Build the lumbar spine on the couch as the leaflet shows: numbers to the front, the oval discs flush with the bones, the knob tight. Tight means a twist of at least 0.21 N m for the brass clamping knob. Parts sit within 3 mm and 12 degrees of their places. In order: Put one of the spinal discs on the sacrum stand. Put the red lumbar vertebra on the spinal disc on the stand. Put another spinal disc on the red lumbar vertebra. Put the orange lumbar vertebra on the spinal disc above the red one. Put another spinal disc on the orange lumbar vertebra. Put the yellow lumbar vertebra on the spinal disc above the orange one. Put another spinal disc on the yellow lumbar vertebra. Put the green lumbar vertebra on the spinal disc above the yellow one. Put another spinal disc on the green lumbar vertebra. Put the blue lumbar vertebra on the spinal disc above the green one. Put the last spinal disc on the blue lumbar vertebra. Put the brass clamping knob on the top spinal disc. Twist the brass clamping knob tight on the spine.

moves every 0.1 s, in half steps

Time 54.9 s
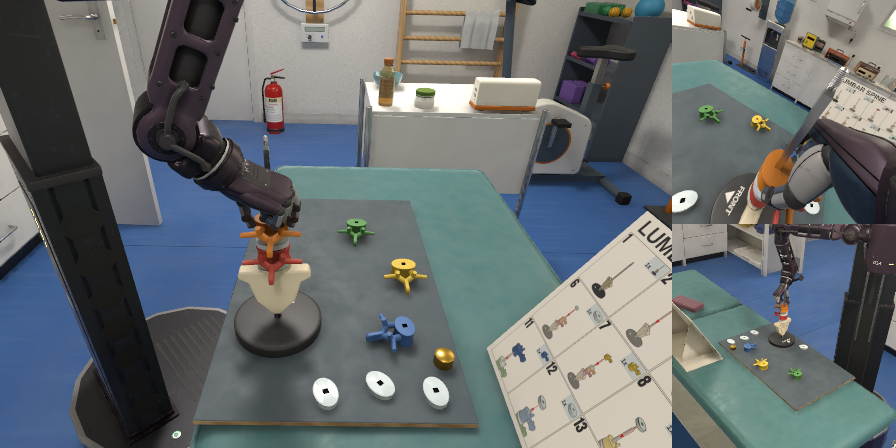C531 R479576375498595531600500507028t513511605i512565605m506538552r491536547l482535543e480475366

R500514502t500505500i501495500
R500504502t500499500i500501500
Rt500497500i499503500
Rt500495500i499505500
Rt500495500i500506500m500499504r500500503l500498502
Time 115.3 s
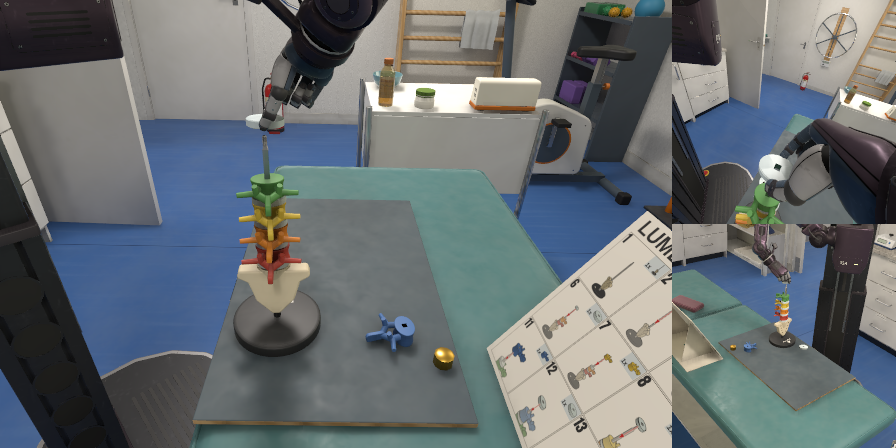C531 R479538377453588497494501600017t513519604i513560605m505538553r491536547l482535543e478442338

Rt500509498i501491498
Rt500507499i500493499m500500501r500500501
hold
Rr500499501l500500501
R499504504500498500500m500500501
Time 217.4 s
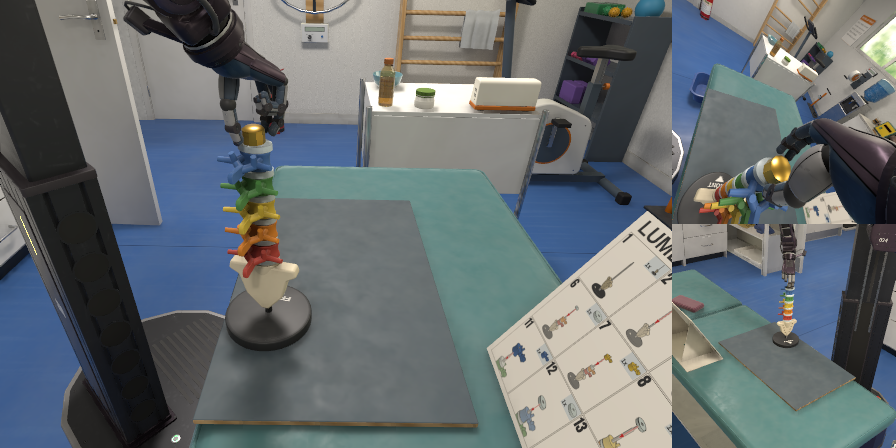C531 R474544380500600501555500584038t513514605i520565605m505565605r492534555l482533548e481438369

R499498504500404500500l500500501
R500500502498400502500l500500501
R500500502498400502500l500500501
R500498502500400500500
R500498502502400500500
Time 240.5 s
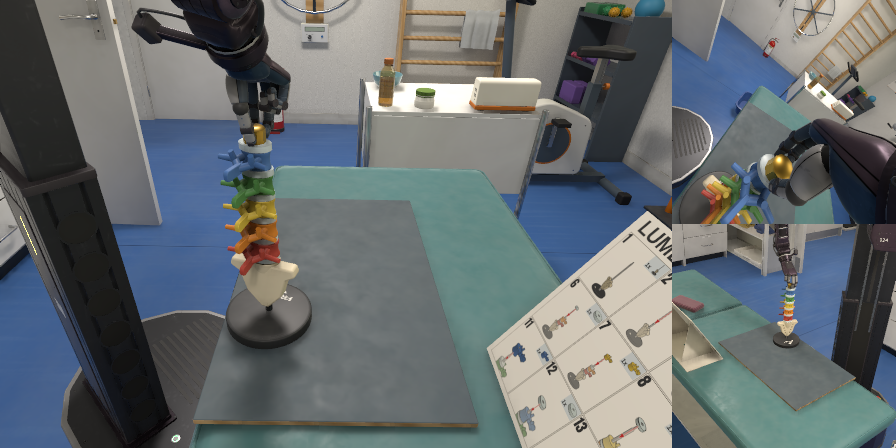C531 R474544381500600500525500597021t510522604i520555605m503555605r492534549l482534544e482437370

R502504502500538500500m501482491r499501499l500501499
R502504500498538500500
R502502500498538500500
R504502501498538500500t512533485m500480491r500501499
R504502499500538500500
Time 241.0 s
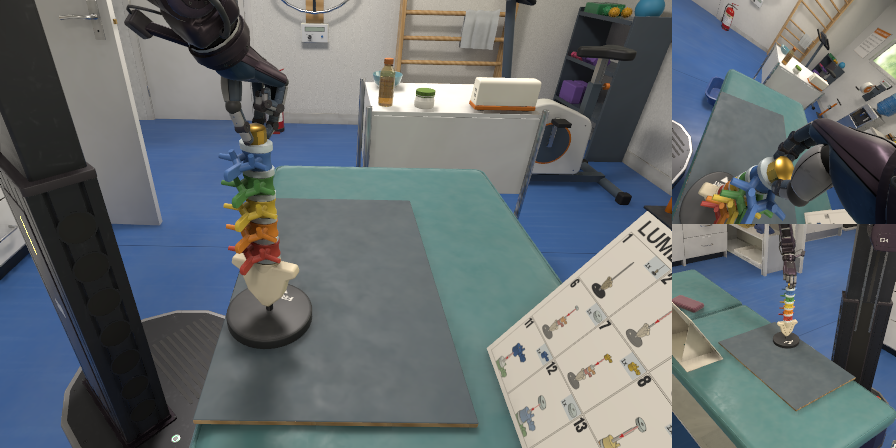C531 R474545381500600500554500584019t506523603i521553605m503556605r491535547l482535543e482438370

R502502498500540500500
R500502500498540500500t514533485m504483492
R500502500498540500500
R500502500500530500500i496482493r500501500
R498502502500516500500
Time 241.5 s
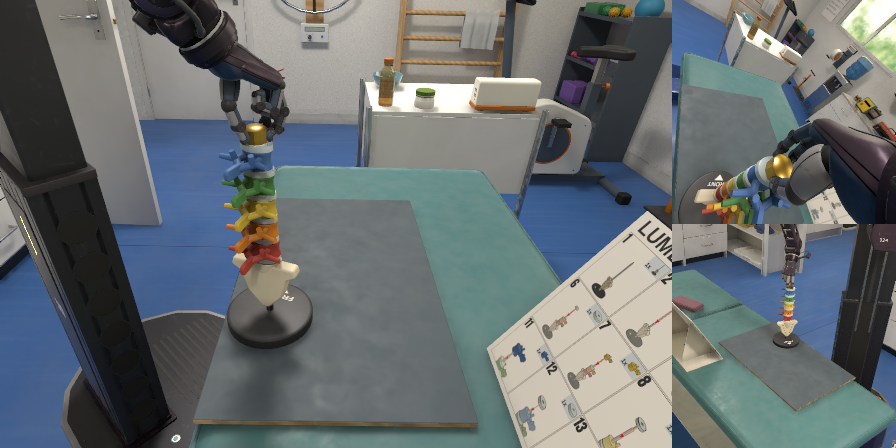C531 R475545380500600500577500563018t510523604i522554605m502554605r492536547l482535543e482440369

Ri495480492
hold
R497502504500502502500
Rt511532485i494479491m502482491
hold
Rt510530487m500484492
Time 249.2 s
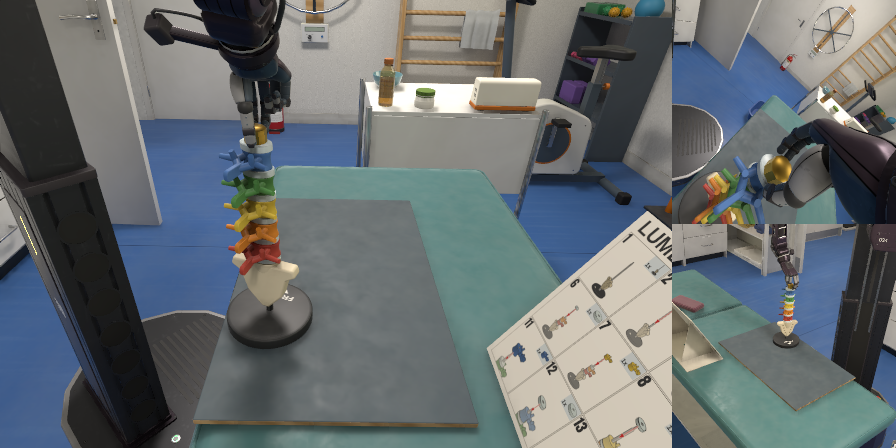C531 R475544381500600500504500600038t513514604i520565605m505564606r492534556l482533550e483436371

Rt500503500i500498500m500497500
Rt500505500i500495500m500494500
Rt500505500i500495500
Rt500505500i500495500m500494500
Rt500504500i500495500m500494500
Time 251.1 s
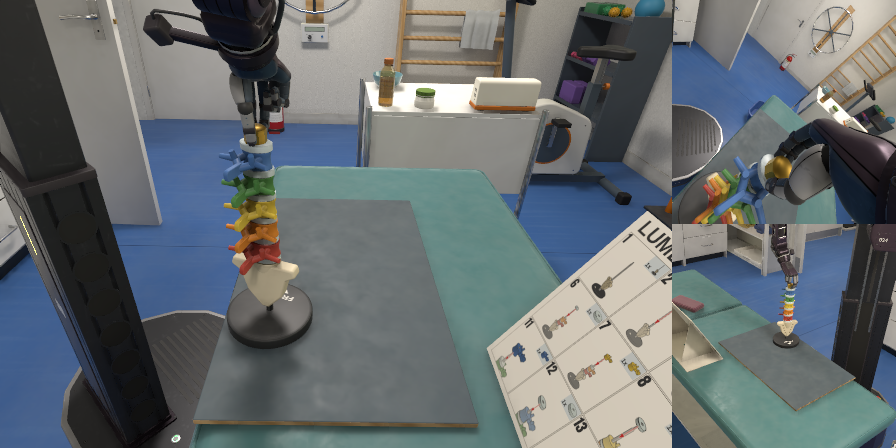C531 R475544381500600500504500600021t513521604i520554605m505554605r492533550l482533545e483436371

R500504502500510500500t502525491i498487496r500501498l500501498
R500504502500526500500t502529489i498486495m500484493
R500504502500536500500t503532487i498484494m499482492
R502502502500540500500t505534485i498483494m499481491r500501499l500501499
R502502502498540500500i497484494m499480490
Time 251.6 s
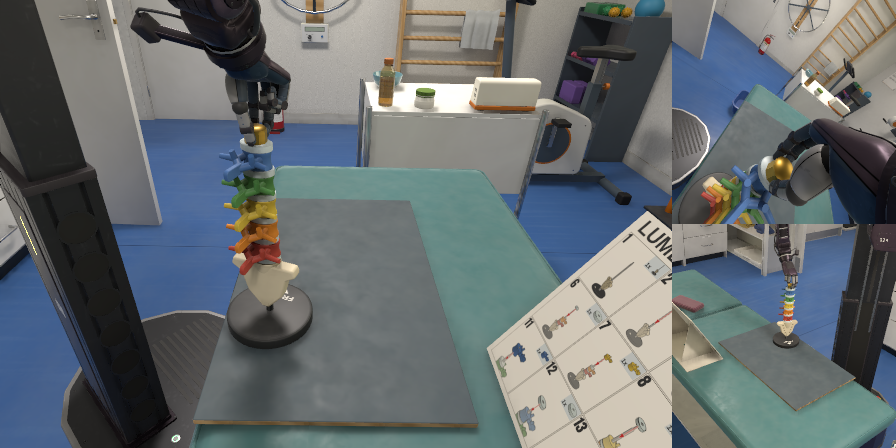C531 R474544381500600500529500596020t508521604i521552605m506555605r492535548l482534543e482437371

R502504500498540500500t509534485i497486494
R502504500500540500500r499501499l500501500
R502502500500540500500t513534485
R502502500498540500500
R502502498498542500500t517534485m494478489
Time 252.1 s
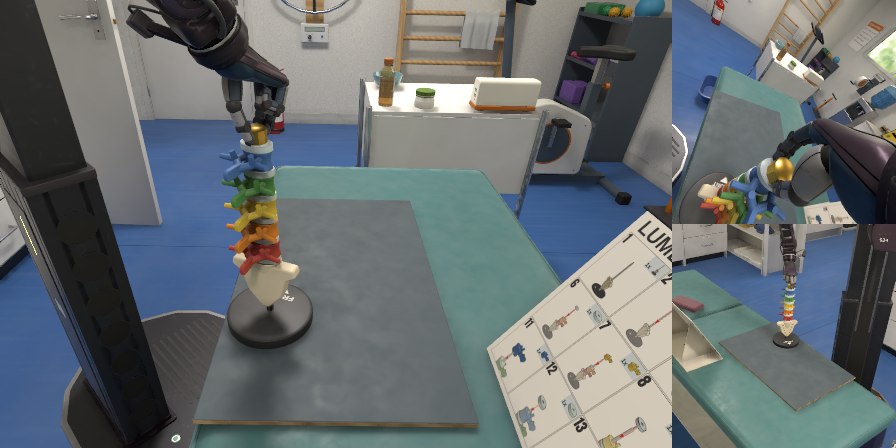C531 R474545381500600500559500581019t504522603i521551604m510555605r491536547l482535543e482438370

R502502498500542500500
R502502498500540500500t519534484m494477488
R500502498498530500500
Rt520535484
hold
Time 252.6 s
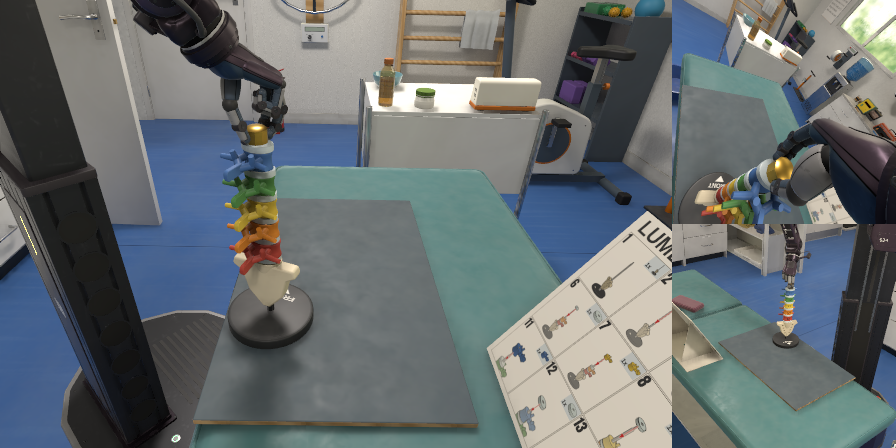C531 R475545381500600500576500565020t509521604i521551604m507556605r491536547l482535543e482440370

R498502500500504502500
R498502500
hold
Rt509524492i498490497m498485494
R498500500t502506499i499498499m499496499
R498498500t500499500i500502500m500501500
Rt500497500i500503500m500503500
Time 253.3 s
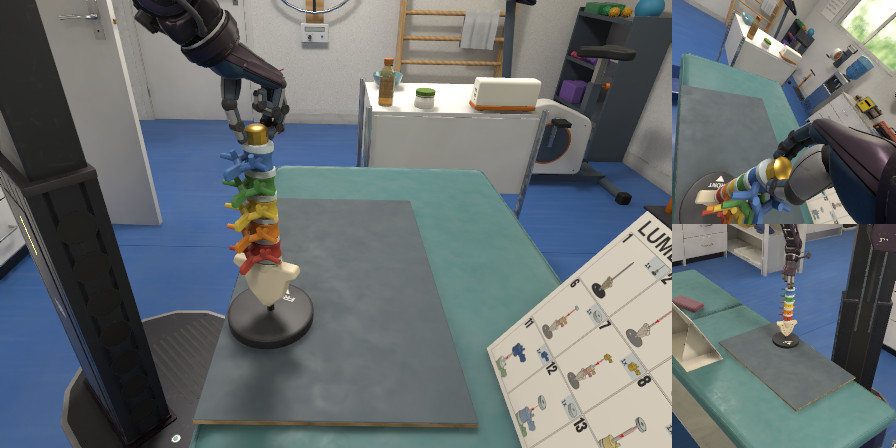C531 R475544381500600500577500564024t512519605i521554605m507558606r491536547l482535543e482439370

Rt500494499i500506500m500506499r500500501l500500501
Rt501489499i500514500m500512499r500500503l500498502
Rt500492500i500515500m499511499r500499503l501497503
Rt500496500i499509500m499505500r500498505l500499503
Ri499501500r500499504l500500502
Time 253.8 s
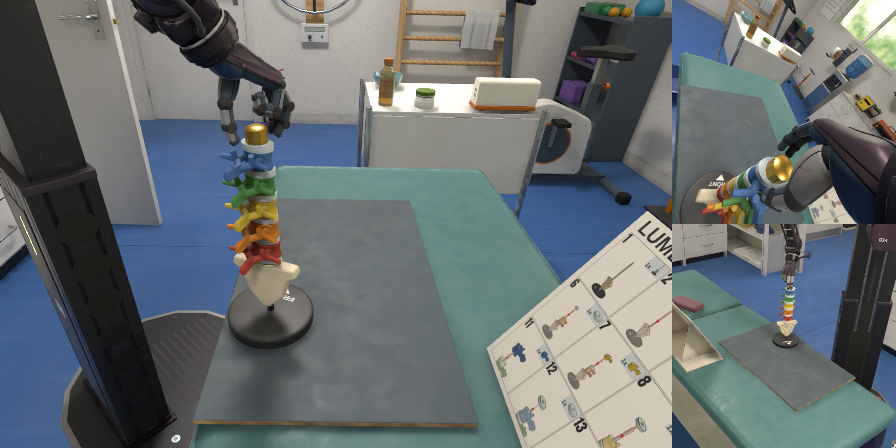C531 R475544381500600500577500564047t512510604i521570605m506569605r491534552l482533546e482439370

Rt500505500i499497500m499498500r500499505l501500504
R499498504t500507500i500495500m500495500
Ri500495500
R502498502t500504500i500495500m500496500l500500501
Rt500503500i500496500m500496500
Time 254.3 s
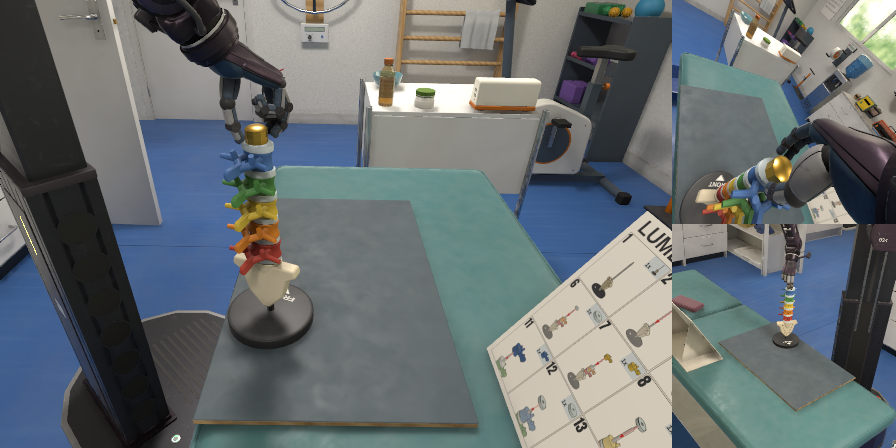C531 R475544381499600500577500564034t512517604i520563605m506564605r491533556l482533550e482439370

Rt500503500i500496500m500496500
Rt500503500i500496500m500496500
Rt500503500i500496500m500496500
Rt500503500i500496500m500496500
R499502504t500503500i500496500m500496500
R499504504t501500500i499500500m500499500
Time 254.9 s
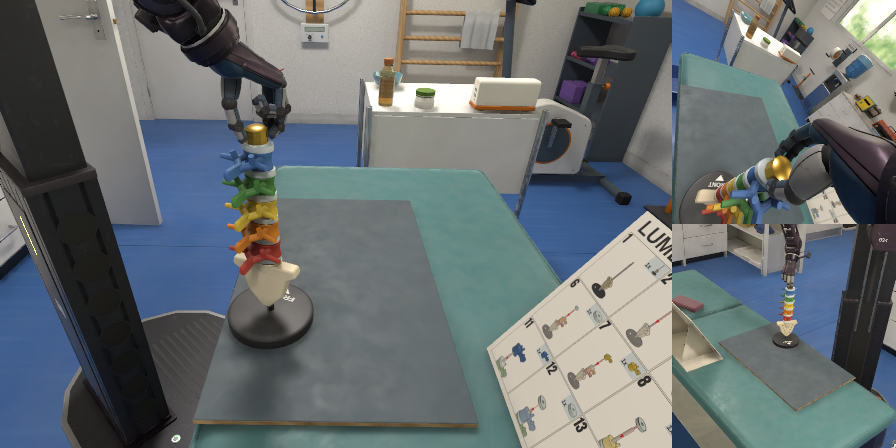C531 R475544381500600500577500564025t512520604i520557605m506558605r491533556l482533550e482439370

R500504502500510500500t501515496i499494498m499494497r500501498l500500499
R498502502500522500500t503528490i498488496m499488495r500500497l501500498
R497500504500532500500t504535485i498483494m499484493
R499500504498534500500t505533485r500500498l501500498
R501500504498534500500t507533485i498482494m500483493r500500498l501500498
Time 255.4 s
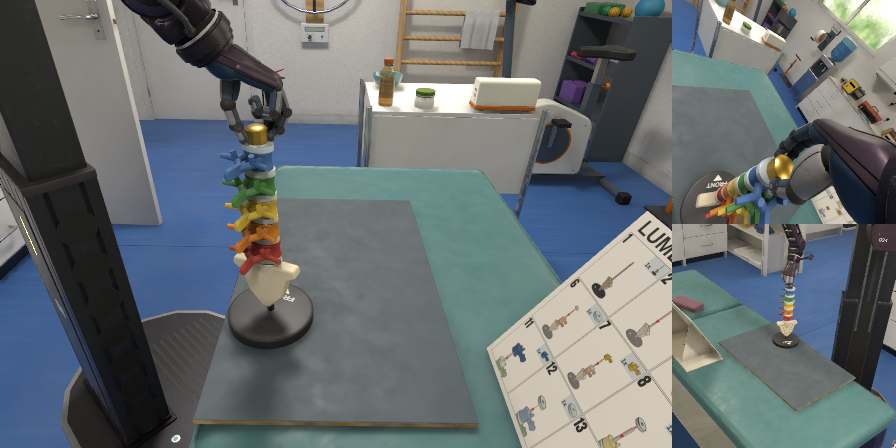C531 R475545381499600500588500548020t509523604i520556605m504557604r491534553l482533548e482441369

R501500504500534500500i497483494r500500498
R502500502500534500500r500500498l500500498
R500500502500534500500
R500500502498534500500t513533485r500500498l500500498
R500500502498534500500
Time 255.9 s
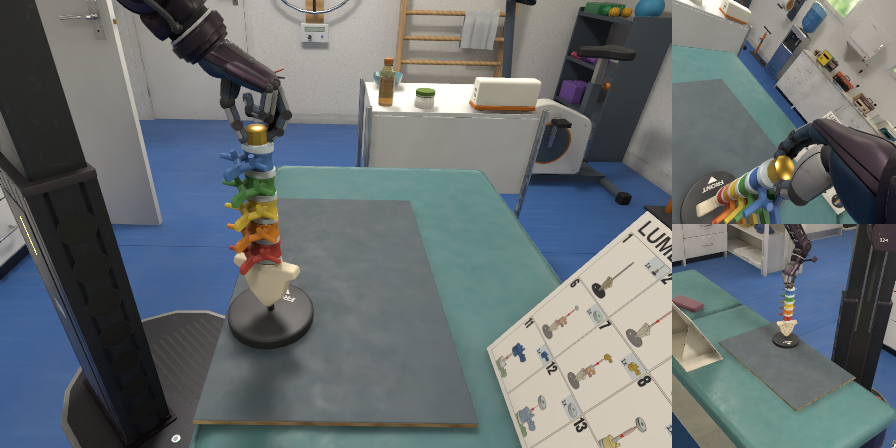C531 R475545381500600500598500520019t504523603i520553604m506557605r492533550l482533545e482443369

R500500500500536500500t517533484m498482492r500501498l500501499
R500500500500536500500
R500500500500526500500t520534484l500501499
hold
R498498502t522534483r500501499l500501499
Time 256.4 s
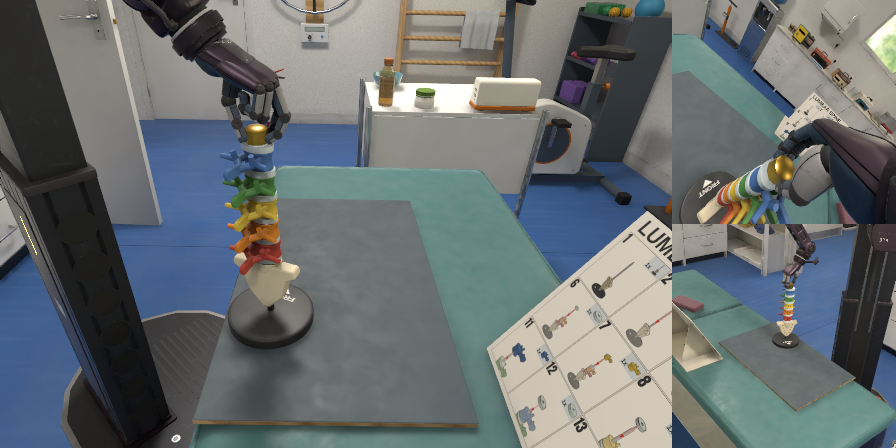C531 R475545381500600501600500497018t502524603i521553604m504557605r492534548l482534543e483444369

hold
Rt523534483i497485494
Rt515524492i497490496m500488495e495494495
R498496502t504506499i499498499m500497499
R500494502t500498500i500502500m500501500
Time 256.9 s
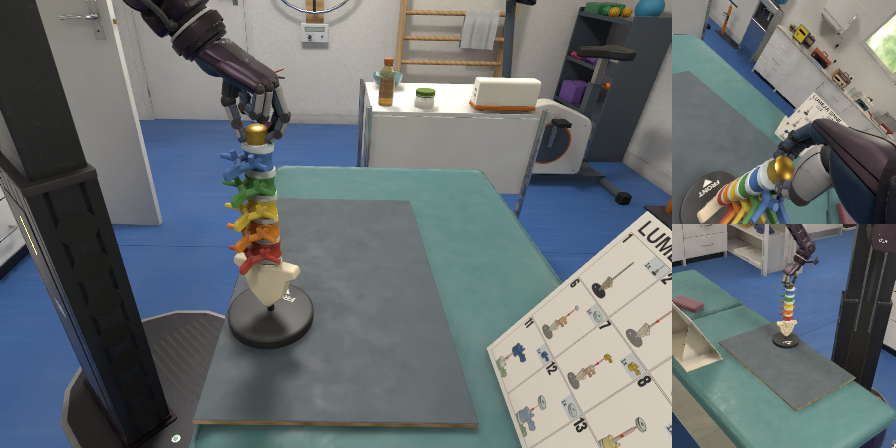C531 R475545381500600500600500497019t502524603i521554604m504557605r492535548l482535543e482444369

Rt500496500i500503500m500503500
Rt501492500i500506500m500506500r500499501l500499501
Rt506486501i500513500m500513500r500499504l500500502
Rt508490501i499512500m501508500r500499503l500499503
Rt507495501i499506500m501503500l501498503
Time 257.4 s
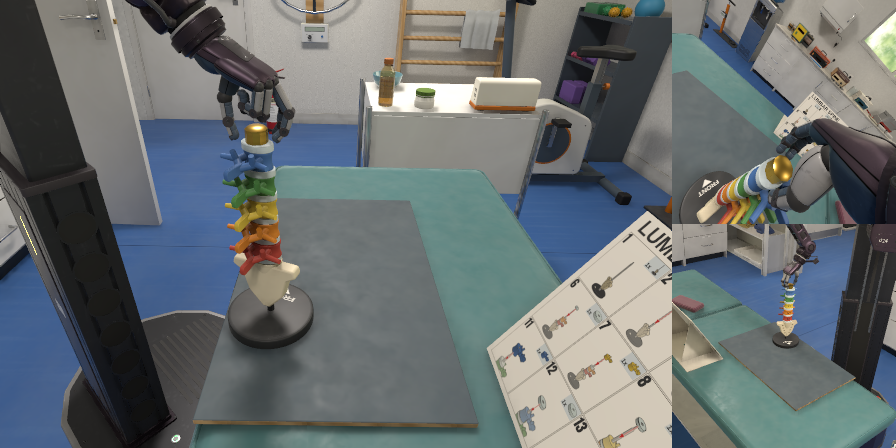C531 R475544381500600500600500496044t507511604i521567605m505569605r492534551l481534545e482443369

Rt505500500r500501503l501499504
Rt503504501i500497501m500498501r500500505l501499504
R497500504498482500500t502507500m500499500r500500504l500500503
R497500504500458500500t501502500i500499500m500499500
R500500502500432500500t501506499i499497499m500496499
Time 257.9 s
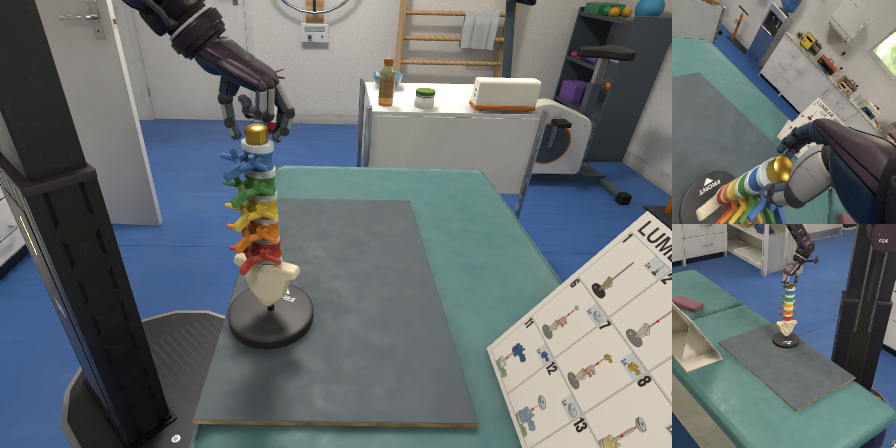C531 R475544381500600500600500510039t512515604i520566605m505567605r492534555l482533550e482443369

R500498502500414500500t500499500i500499500m500498500
R500498502500404500500
R500498502500404500500
R500500502500404502500
R500500502500404502500
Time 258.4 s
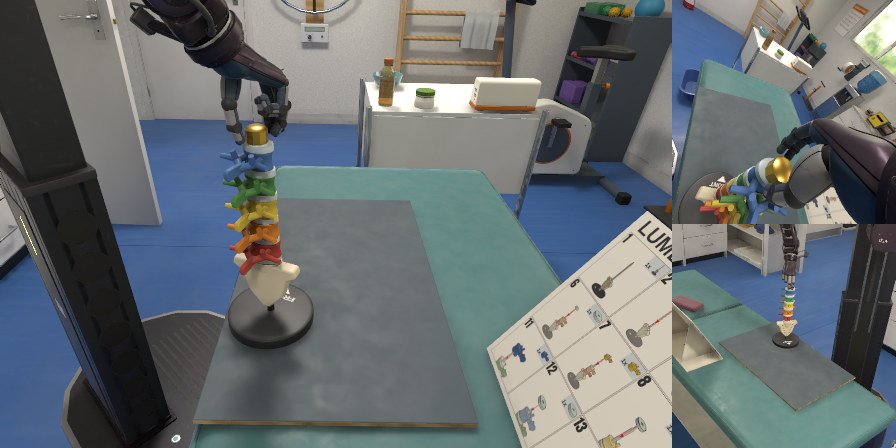C531 R475544381500600500561500579038t512514604i520565605m505565605r492534555l482533550e482438370

R500498502500412500500
R499498504500426500500
R500500502500452500500
R500500502
hold
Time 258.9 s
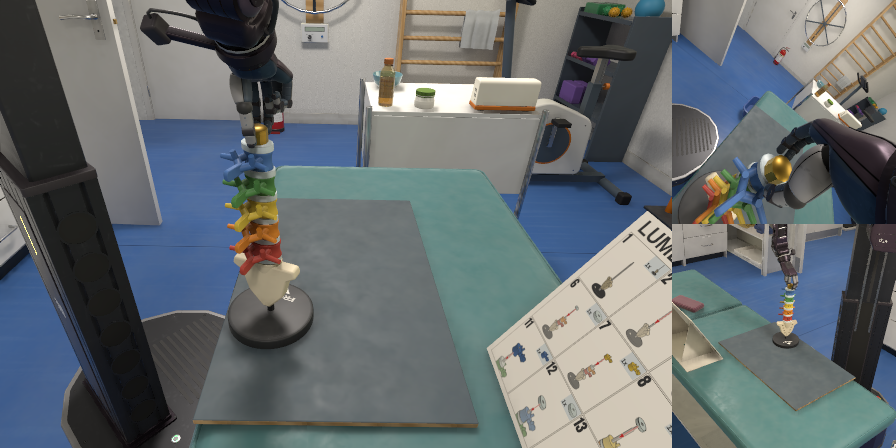C531 R475544381500600500511500599038t512514604i520565605m505565605r492534555l482533550e483436371

Rt500502500i500497500m500498500
Rt500504500i500495500m500495500
Ri500495500
Rt500504500i500495500m500495500
Rt500503500i500495500m500495500
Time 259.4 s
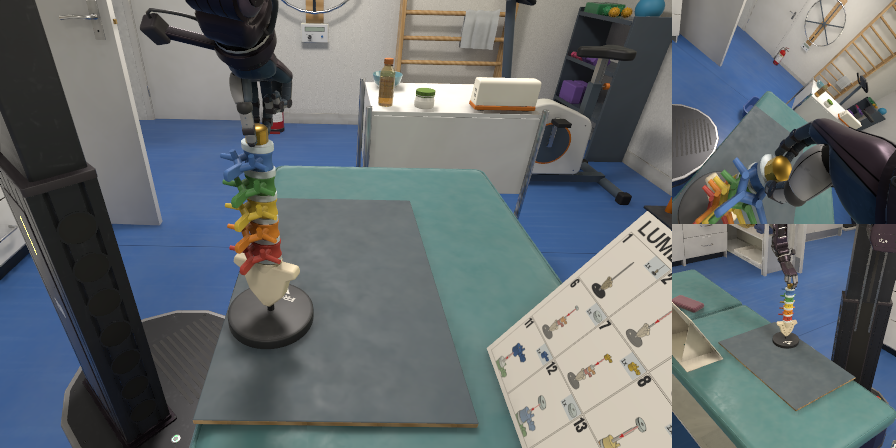C531 R475544381500600500511500599027t513518604i520558605m505559605r492534555l482533550e483436371

Rt500503500i500494500m500495500
Rt500504500i500494500m500495500
Rt501508499i499495499m500496499
Rt502522493i498490496m500491495r500500498l500500498
Rt504534485i497484493m499485492l501500498
Rt504534484i497483493m499484492r500500497
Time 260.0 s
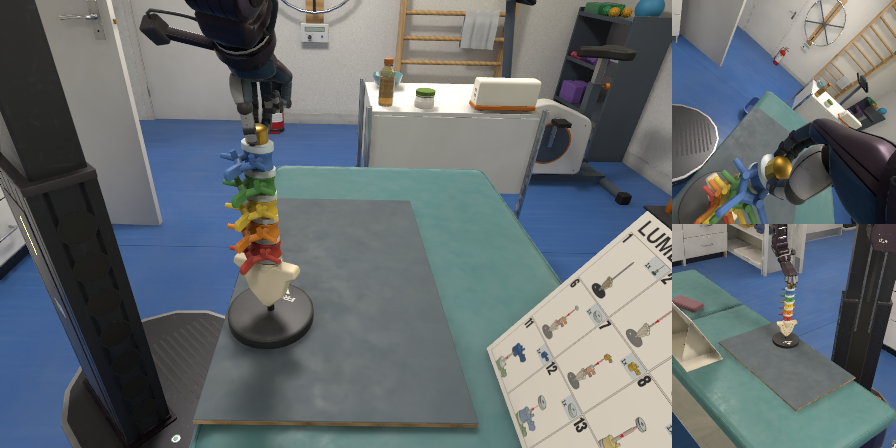C531 R475544381500600500511500599021t512522604i520555605m505556605r492534554l482533548e483437371

Rt504534484i497482493m499482492l501501498
Rt504533485i497481493r500500498
Rr500500498l500500498
Rr500500498l500500498
hold
Rr500500498l500500498
R499500504
R499504504
R500504502500508500500r500501498l500501499
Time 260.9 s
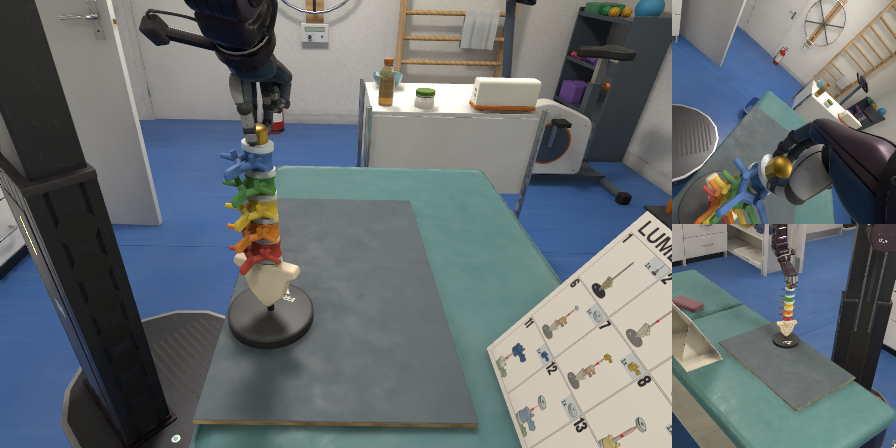C531 R475544381500600500511500599020t512522604i522554605m504555605r492534549l482533544e483437371

R500504502500522502500
R500504502500532502500
R500502502500534500500
R502502502498534500500t508534484r499501499l500501500
R502504502498536500500
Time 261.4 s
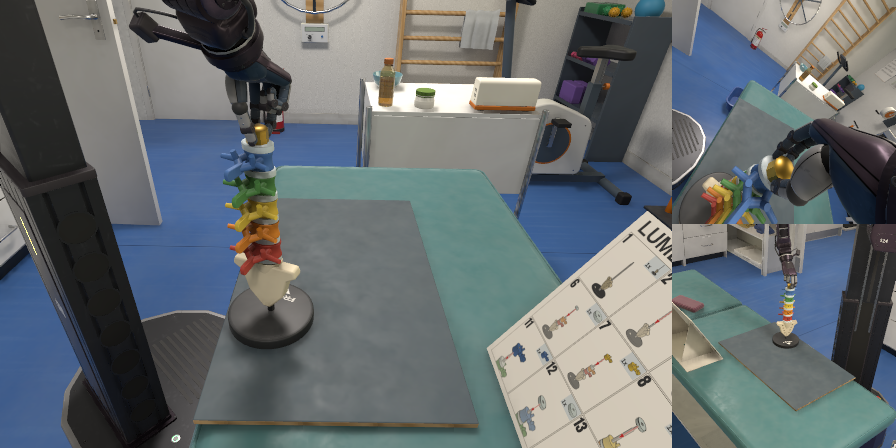C531 R475545381500600500532500595019t508522603i522553605m504556605r492535547l482534543e482438370

R502502502500536500500t512533485
R502502502500536500500
R502502502498536500500t515533484m500481491
R502502500498536500500
R500502502500536500500t517533485i495483493m500482492
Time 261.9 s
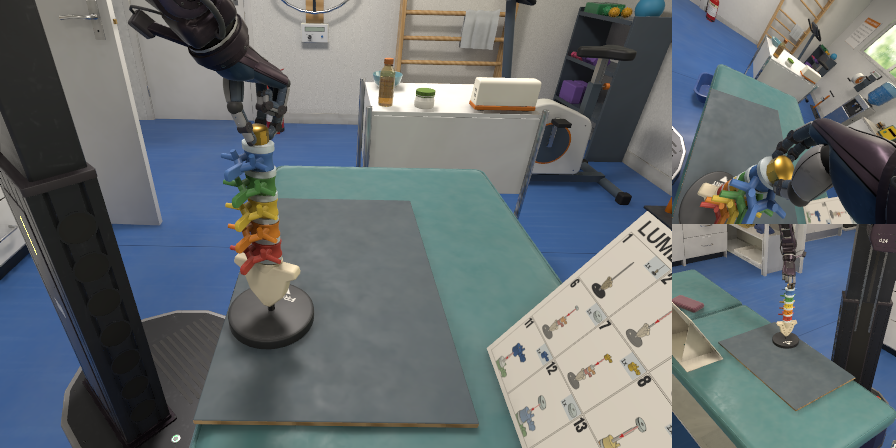C531 R475545381500600500561500579018t504524603i522552605m504555605r491536547l482535543e482439370

R500502502500536500500
R500502502498526500500t519533484i495482492
R498502502498514502500
Rt521534483
hold
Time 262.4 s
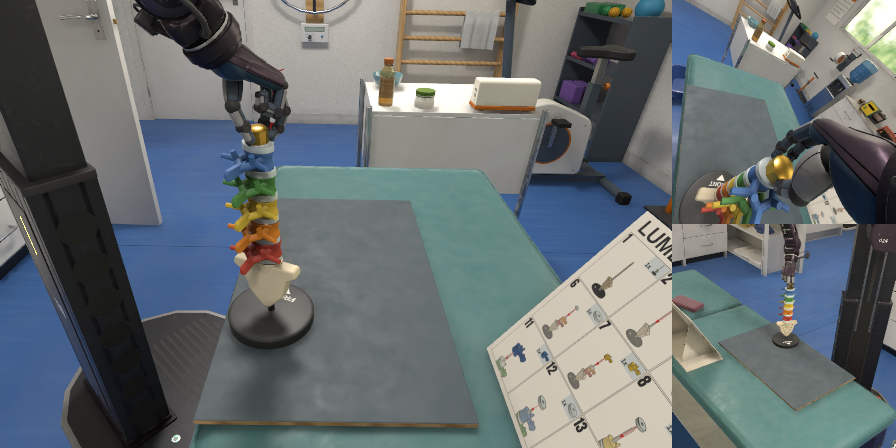C531 R475545381500600500574500567017t504524603i524551605m504555605r491536547l482535543e482439370

R498502502500502500500t522534483i493481491m500482491
hold
hold
R497498504t514524492i495486495m500488495
R497496504t504506499i499497499m500497499
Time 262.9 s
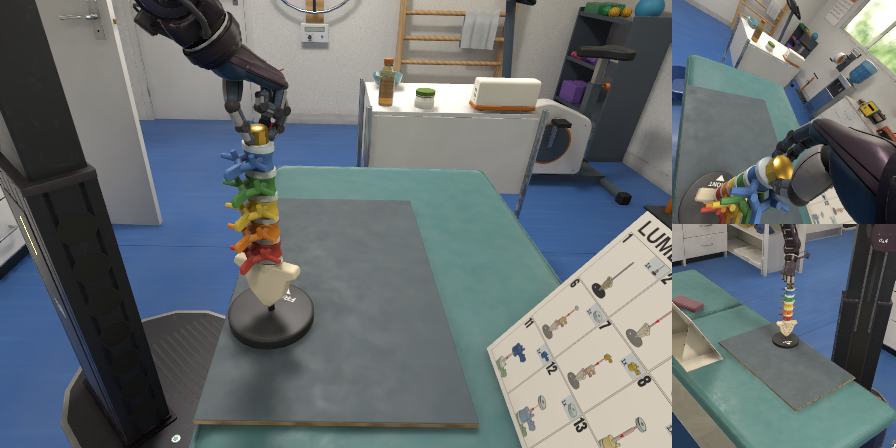C531 R475545381500600500574500567018t505523603i523552605m504555605r491536547l482535543e482439370

Rt500499500i501501500m500502500
Rt500497500i501503500m500504500
Rt502493500i501507500m500506500r500500501l500500501
Rt506487501i500515500m500514500r500500503l500498502
Rt507489501i498512500m501509500r500499503l500499502
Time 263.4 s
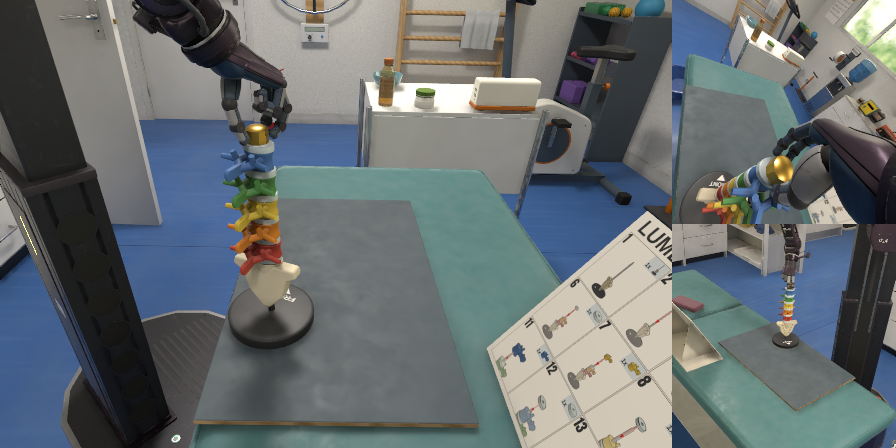C531 R475544381500600500574500567034t506516603i524561605m504564605r491536548l481535544e482439370

Rt505495501i497507500m501504500r500498505l501499504
Rt503500500i497501500r500499503
R500500502500498500500t502506500i498498500r500499505l501499504
R500500502500492500500t502513499i498494500m500496499r500500502l500499502e495498495
R499500504500490500500t501505500i499498500m500498500r500500502l500499502
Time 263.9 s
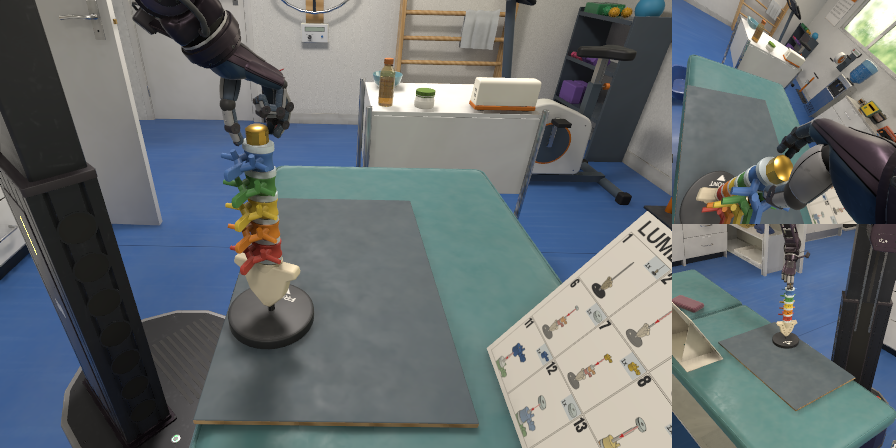C531 R475544381500600500573500568038t512515604i520565605m505567605r491534554l482533549e481439369

R502498502t501512498i499494499m500493499r500500499l500500499
R501498504t500495501i500501500m500499501r500500501l500500501
hold
Rt500492501
Rt500497500m500501500
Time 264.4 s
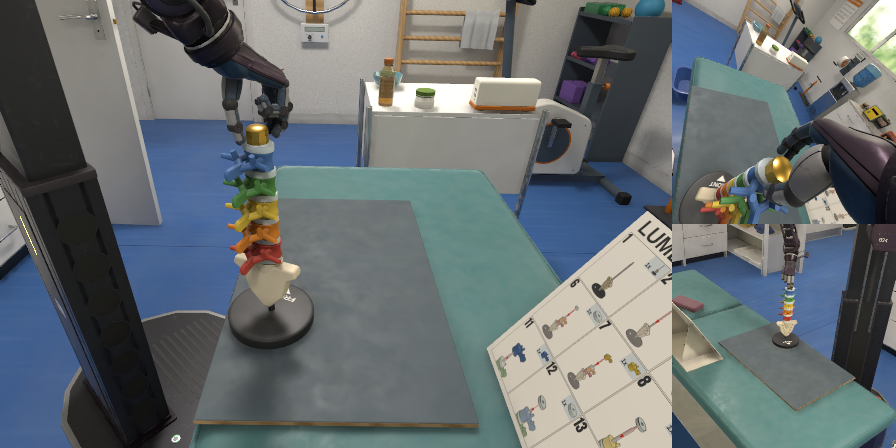C531 R475544381500600500571500570038t513514605i520564605m505564606r491534555l482533550e481438369

Rt500506500i500495500m500494500
R500500502t500506500i500495500m500494500
Rt500506500i500495500m500494500
Rt500505500i500495500m500494500
Rt499500500i500495500m500494500
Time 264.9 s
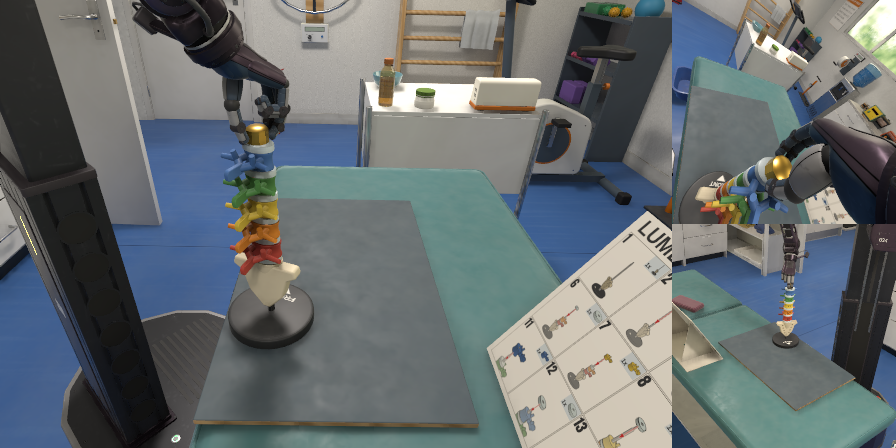C531 R475544381500600500571500570025t513520605i520557605m505557606r491534555l482533550e481438369

Rt500499500i500495500m500499500
Ri500495500m500500499
Rt501510498i500498499m500495498
Rt502524493i499492497m500488495r500500498l501500498
Rt502529490i498489496m499486495
Rm499486494r500500497
Ri498488496l501500498
Rr500500498
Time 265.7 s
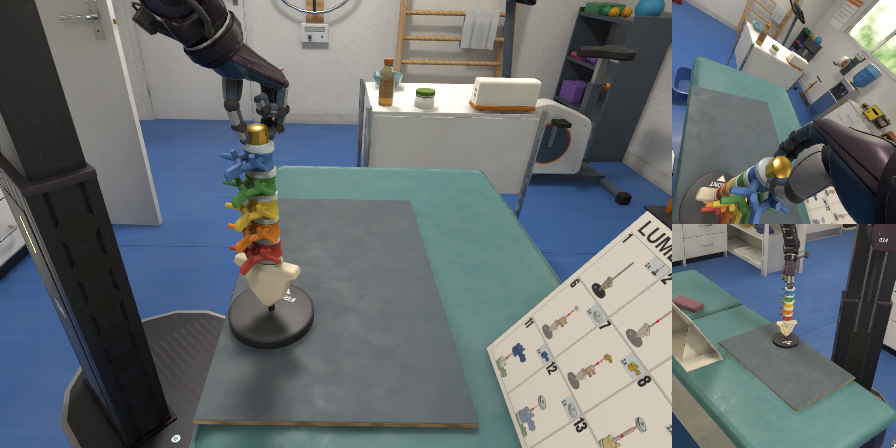C531 R475544381500600500571500570021t513522604i520554605m505555605r492534552l483533547e481438369

Rr500500498l501500498
hold
Rr500500498l500500498
R502500502
R502502502r500500498l500500498
R502504502500506500500t502527490m500485494r500501498l500501499
R500504502500520500500t503531487i498486495m499483493l500501499
R500502502500532500500t503534485i498484495m499482492
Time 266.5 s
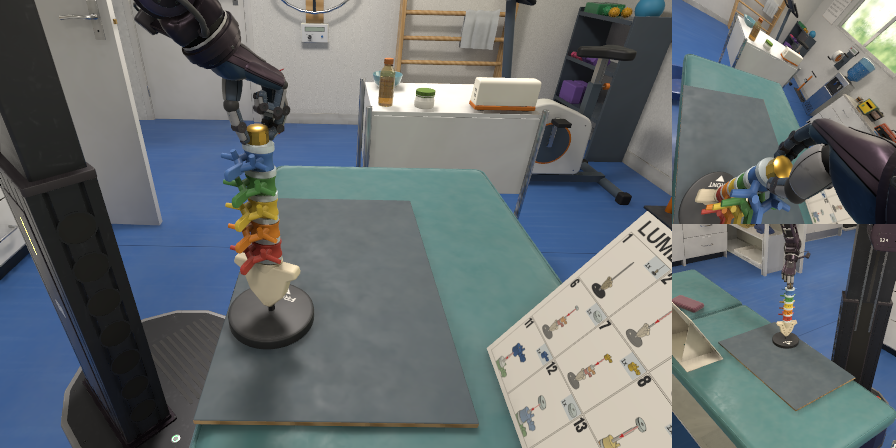C531 R475545381500600500577500564020t511522604i520554605m505556605r492534548l482534544e481439369

R502502502498536500500t504535484i498484494m499480491r500501499l500501499
R502504502498538500500t506535483
R500504500500538500500t508535483i497486494
R500502502500538500500
R500502502500538502500
